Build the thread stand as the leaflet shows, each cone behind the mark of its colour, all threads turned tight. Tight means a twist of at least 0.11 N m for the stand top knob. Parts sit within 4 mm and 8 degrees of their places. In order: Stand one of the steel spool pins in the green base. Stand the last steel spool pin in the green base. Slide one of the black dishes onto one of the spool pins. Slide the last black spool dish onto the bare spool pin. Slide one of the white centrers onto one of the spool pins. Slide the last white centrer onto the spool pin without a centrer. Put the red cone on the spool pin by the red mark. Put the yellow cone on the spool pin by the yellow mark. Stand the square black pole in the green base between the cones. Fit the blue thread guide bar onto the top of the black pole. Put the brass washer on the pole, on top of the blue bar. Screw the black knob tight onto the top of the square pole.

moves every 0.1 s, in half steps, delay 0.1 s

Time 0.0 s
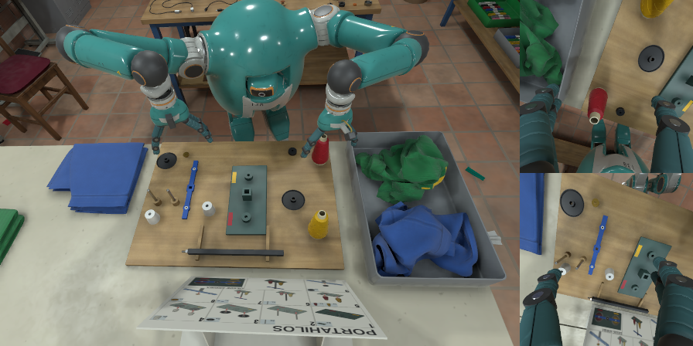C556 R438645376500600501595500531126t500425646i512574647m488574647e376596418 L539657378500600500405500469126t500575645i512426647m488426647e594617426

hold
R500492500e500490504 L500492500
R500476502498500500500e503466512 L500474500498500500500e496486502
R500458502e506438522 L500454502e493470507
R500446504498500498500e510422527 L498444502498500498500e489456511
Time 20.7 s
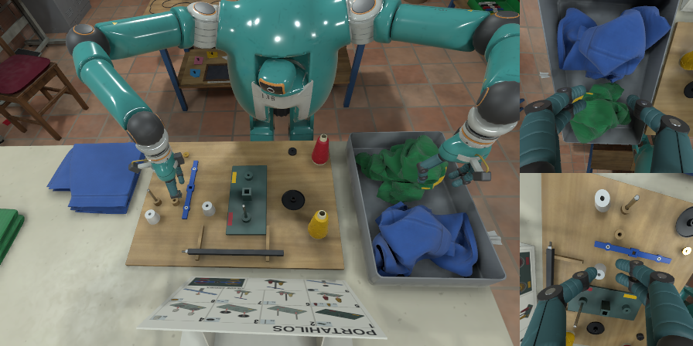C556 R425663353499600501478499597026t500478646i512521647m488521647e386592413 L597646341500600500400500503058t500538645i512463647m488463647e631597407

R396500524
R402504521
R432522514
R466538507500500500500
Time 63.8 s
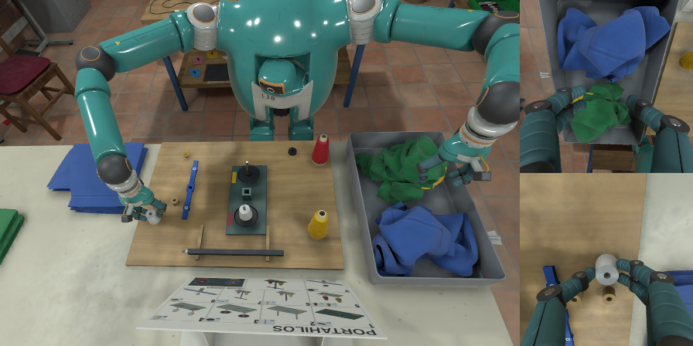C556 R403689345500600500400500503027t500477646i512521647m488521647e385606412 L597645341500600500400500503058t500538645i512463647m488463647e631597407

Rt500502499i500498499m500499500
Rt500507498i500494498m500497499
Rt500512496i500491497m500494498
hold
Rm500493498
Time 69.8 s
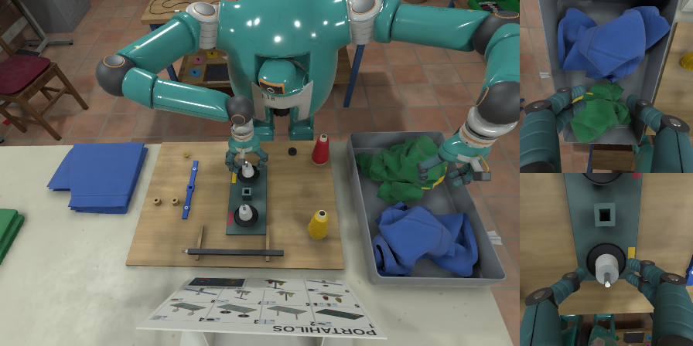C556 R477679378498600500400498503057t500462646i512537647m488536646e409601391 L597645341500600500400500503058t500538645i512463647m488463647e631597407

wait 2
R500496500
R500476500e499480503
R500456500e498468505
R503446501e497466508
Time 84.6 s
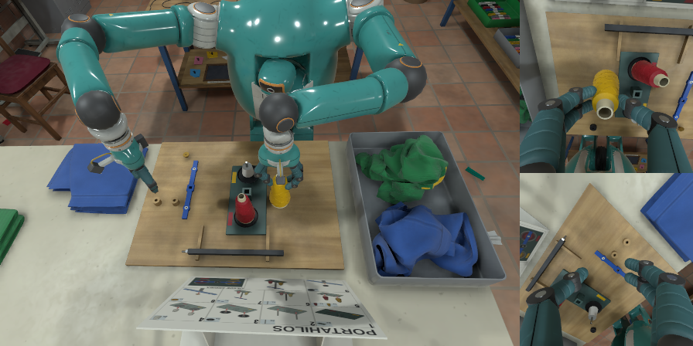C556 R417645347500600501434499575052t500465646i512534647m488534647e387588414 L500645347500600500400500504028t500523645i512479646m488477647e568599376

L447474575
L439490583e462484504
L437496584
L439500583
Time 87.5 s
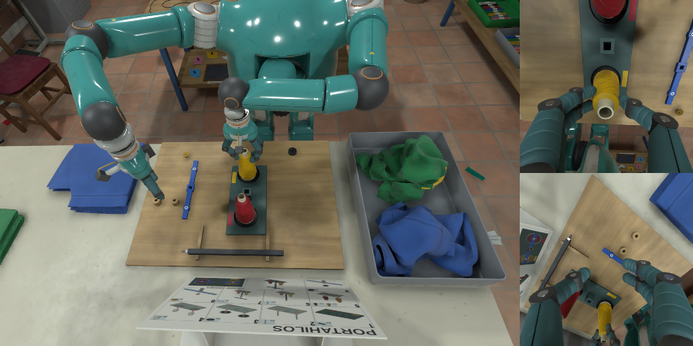C556 R425651341507600502446502584043t500469646i512529647m488530647e392591407 L478664377500600500400500504031t500525645i512478647m488476647e553607376

R561542452504532485500t500504499i500497499m500497499 L500476500t500503500i500496500m500496500
R565546450504532485500t500511497i500491498m500491498 L501458502t500507500i500491500m500493500
R567542449504534485500t500504499i500497499m500497499 L506448499t500508500i500490500m500492500
R563542451506534484500t500508498i500494499m500494499 L519450498502498499500
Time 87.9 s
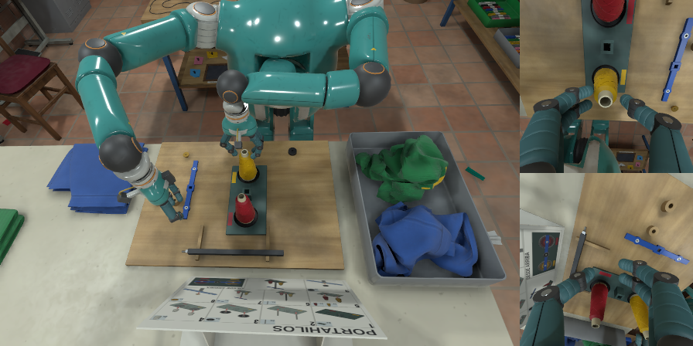C556 R437659332517598503465503594030t500477644i512523646m488524646e398595399 L478658378500600500400500504042t500530645i512472647m488471647e553604377

R563542451504534485500t500496502i500502501m500502501 L546460499502488499500t500504500
R563544451504532485500i500503501 L570472499500478500500
R561544454504532485500 L589482497500474500500
R554546460504532485500 L598488497500474500500
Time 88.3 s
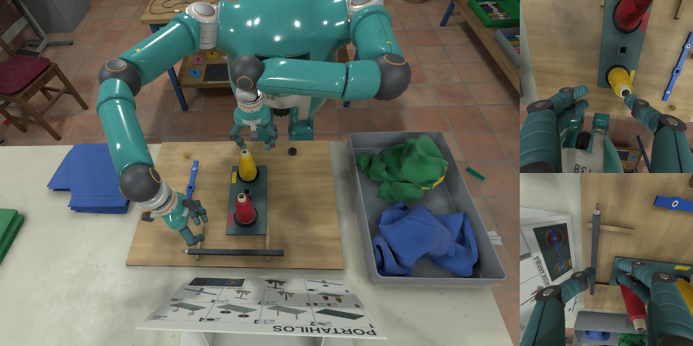C556 R451668321529596502490501599032t500475646i512524646m488524646e409603390 L489650377500600500400500493051t500535645i512466647m488466647e562600376

R538548472502520490500t500499500 L600490498500474500500
R521546484500508496500 L600490498499474498500
R507528492 L599492496501474497500
L599492496502476499500
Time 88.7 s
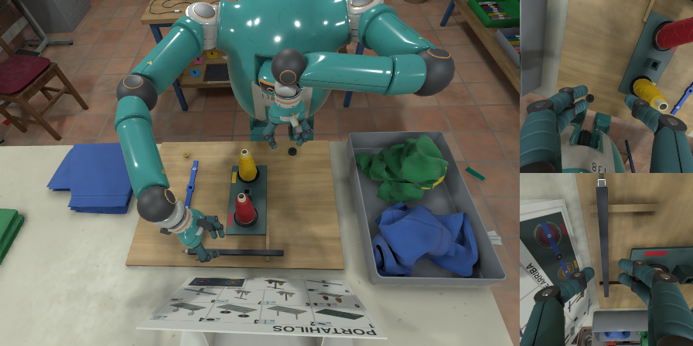C556 R458678315535594500503499600034t500474646i512525647m488525646e417611386 L511648376500600500403499474052t500535645i512466647m488466647e583599377

R500500500 L599490496500474500500
L598492497500472500500
L582492497501476497500
L563494498501484497500
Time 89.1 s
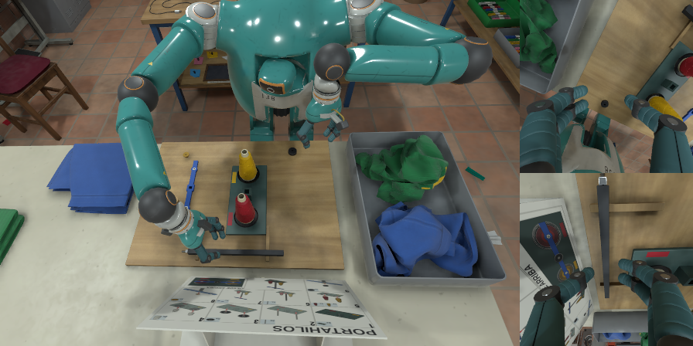C556 R458678315535594499503500600034t500474646i512525647m488525646e418612386 L532646376499600500411499455052t500535645i512466647m488466647e604598385

L532496498500492500500
L511500499
hold
hold
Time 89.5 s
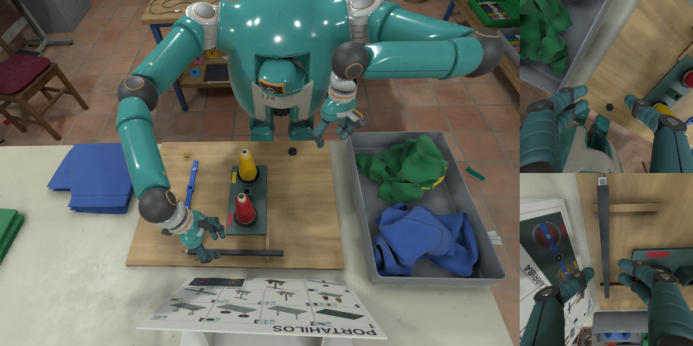C556 R458678315534594499503500600034t500474646i512525647m488525646e418612386 L539646375499600500413499451052t500535645i512466647m488466647e612598389

R497520499
R495540498
R496548500
R499542498
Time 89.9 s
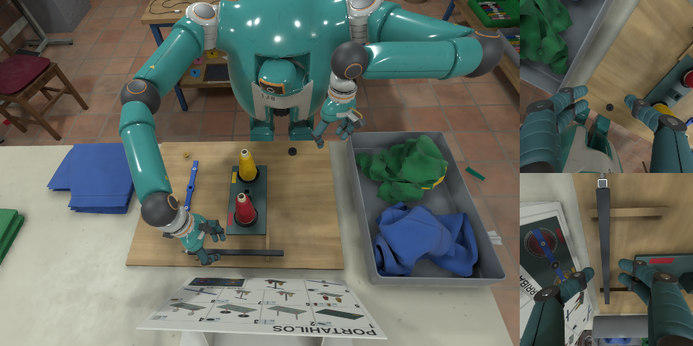C556 R457684315534594499503500600034t500474646i512525647m488525646e418614385 L539646375500600500413499451052t500535645i512466647m488466647e612598389

R502534499
R501524502
R500512500
hold
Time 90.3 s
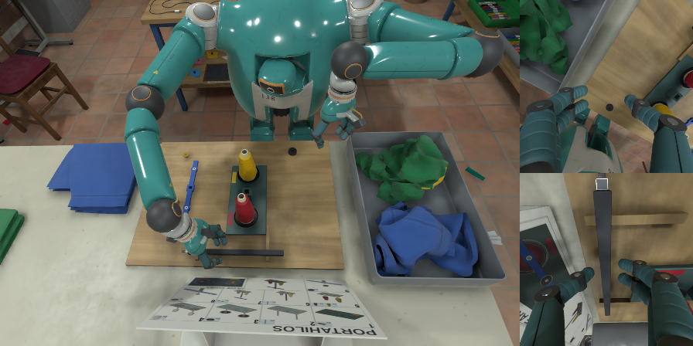C556 R457690315534594499503500600034t500474646i512525647m488525646e420618385 L538646375500600500413499451052t500535645i512466647m488466647e612598389

R500500500
hold
Rt500505500i500496500m500496500
Rt500506500i500495500m500495500
Rt500506500i500495500
Rt500506500i500495500m500495500
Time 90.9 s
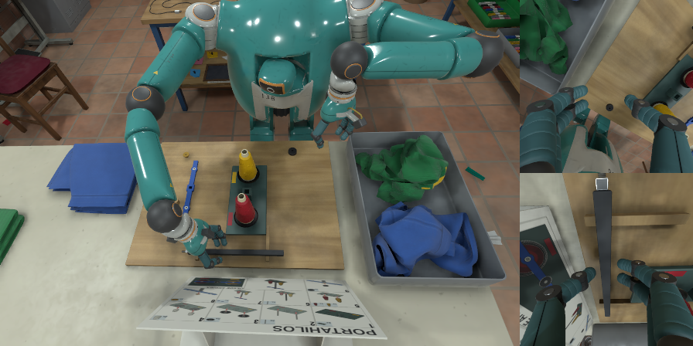C556 R457690315534594499503500600026t500478646i512522647m488521646e420618385 L538646375500600500413499451052t500535645i512466647m488466647e612598389

Rt500506500i500495500m500495500
Rt500506500i500495500m500495500
Rt500506500i500495500m500495500
Rt500506500i500495500m500495500
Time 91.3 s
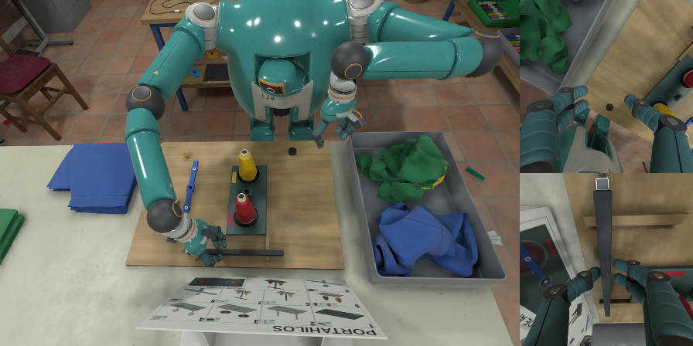C556 R457690315534594499503500600015t500484646i512517647m488516647e420618385 L538646375500600500413499451052t500535645i512466647m488466647e612598389

Rt500501500i500499500m500495500
Rt500506497i500496498m500497498
Rt500515492i500489495m500490495
Rt500523487i500483492m500484492
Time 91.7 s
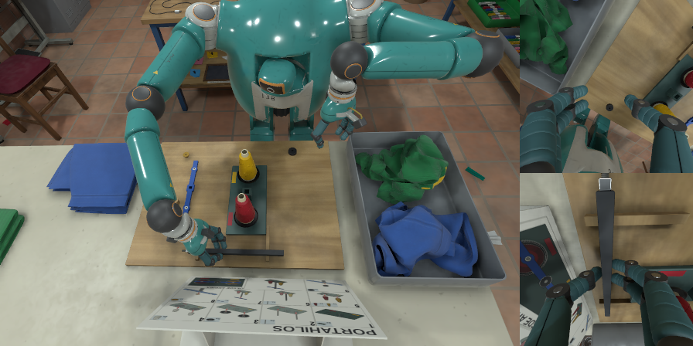C556 R457690315534594499503500600010t500487646i512515647m488514647e420618385 L538646375500600500413499451052t500535645i512466647m488466647e612598389

R500496500t500524487i500481492m500482492
R500474500
R502452499t500522488
R504442500497496503500
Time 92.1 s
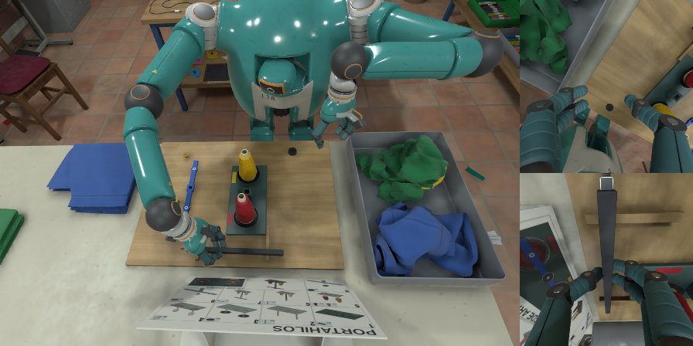C556 R458687315534594499503500600008t500489645i512514646m488514646e419617385 L538646375500600500413499451052t500535645i512466647m488466647e612598389

R508444503496488506500
R512444503493478508500
R515446504490472511500
R518450505486468513500e504456498
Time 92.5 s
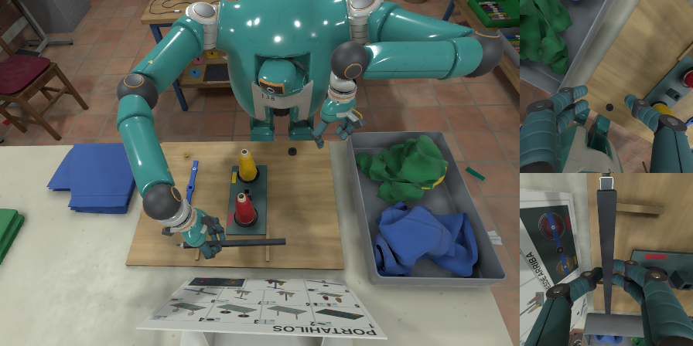C556 R459675315530596499491504600008t500489645i512514646m488514646e418610385 L538646375500600500413499451052t500535645i512466647m488466647e612597389

R520450506486468513500e505456497
R520448506487468515500
R520448506489468514500
R520448504488466512500
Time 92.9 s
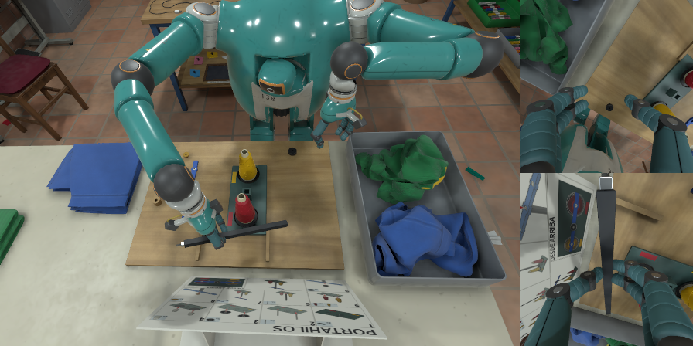C556 R464664316520598495467512594008t500489645i512514646m488514646e419601385 L538646375500600500413499451052t500535645i512466647m488466647e612598389

R520450504486468513500
R520448506487468515500
R520450506489468514500
R520450506489468514500
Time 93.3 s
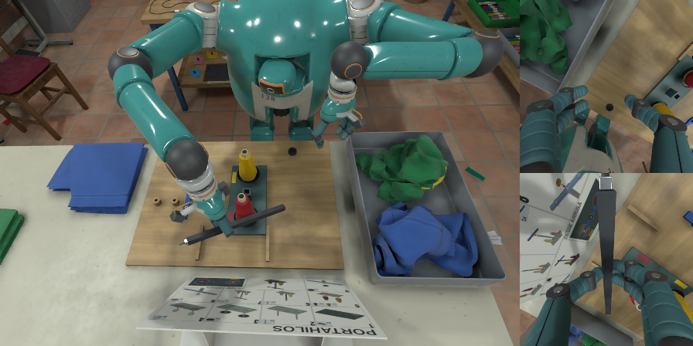C556 R468653317512599489444516581008t500489645i512514646m488514646e421594386 L538646375500600500413499451052t500535645i512466647m488466647e612598389

R520450506486468513500
R520450506486468513500
R519454507487468515500
R517456508489468514500
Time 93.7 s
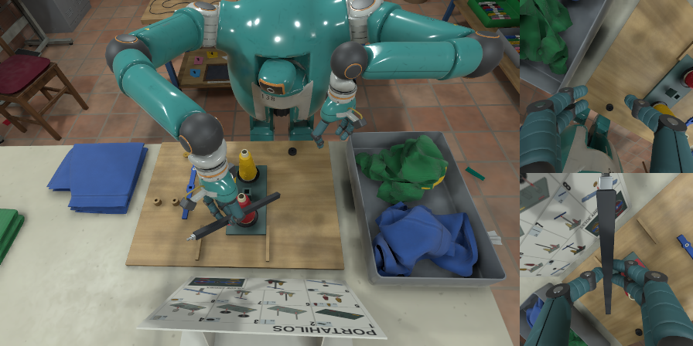C556 R472642319504598480422516561008t500489645i512514646m488514646e423586387 L538646375500600500413499451052t500535645i512466647m488466647e612598389

R517460508489468514500
R515464509486468513500
R516466510486468513500
R516466510488470512500
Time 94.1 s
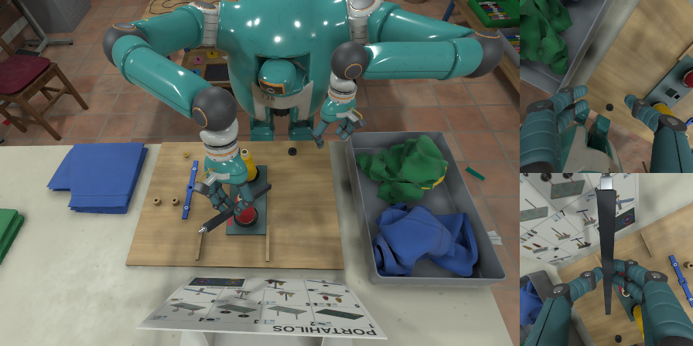C556 R475635320500596473410512542008t500489645i512514646m488514646e424582388 L538646375500600500413499451052t500535645i512466647m488466647e612598389

R517466514490470511500
R521466526491470513500
R525468539489470514500
R524480546488470512500
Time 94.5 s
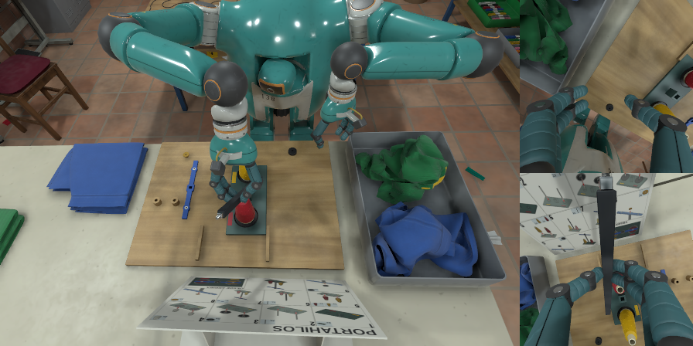C556 R479627324498593465402506519008t500489645i512514646m488514646e423577390 L538646375500600500413499451052t500535645i512466647m488466647e612598389

R520492548487470510500
R513500538487468501500
R509500529488468492500
R505502526488468488500e446510525
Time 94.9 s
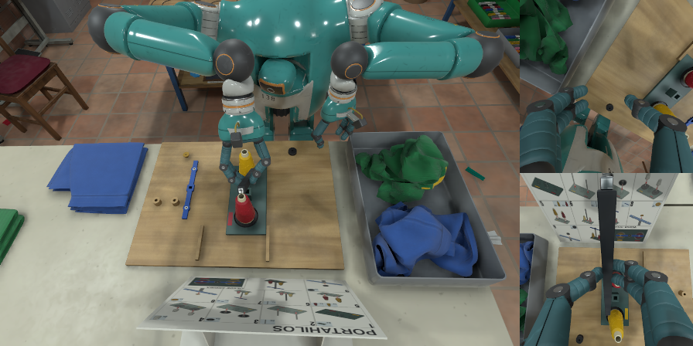C556 R483626333504589455400502495008t500489645i512514646m488514646e418575394 L539646375499600500413499451052t500535645i512466647m488466647e612598389

R505500526487468486500e446512527
R504500527489468485500e447514529
R502502528488466488500t500521489m500481491
R499502527488466488500
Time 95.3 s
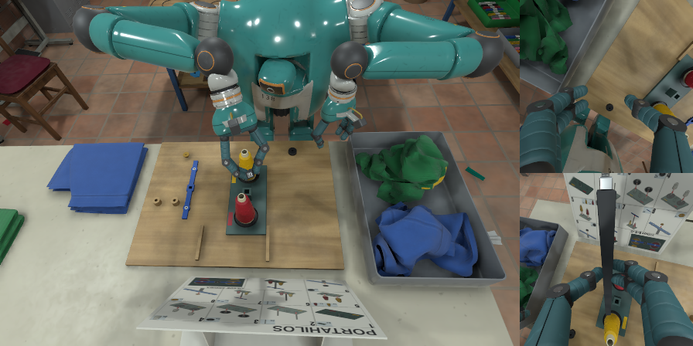C556 R485626338524583450405510471008t500489645i512514646m488514646e406577400 L538646375499600500413499451052t500535645i512466647m488466647e612598389

R496504528487468486500
R494506525487468486500
R490506522487468486500
R490506518487468486500
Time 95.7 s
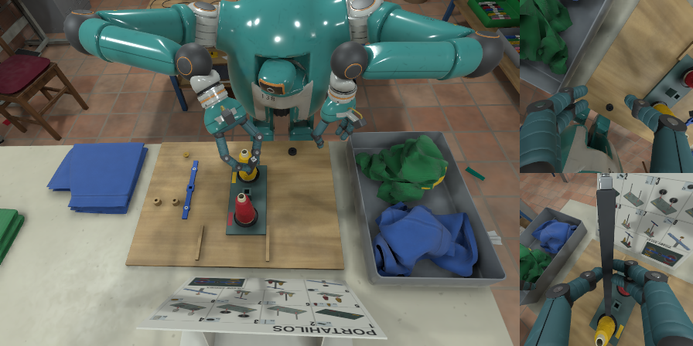C556 R484627344544574450416515448008t500489645i512514646m488513646e395582407 L538646375499600500413499451052t500535645i512466647m488466647e612598389

R488506517487466486500
R489508518488466488500
R487508519488468488500
R486508517487468486500
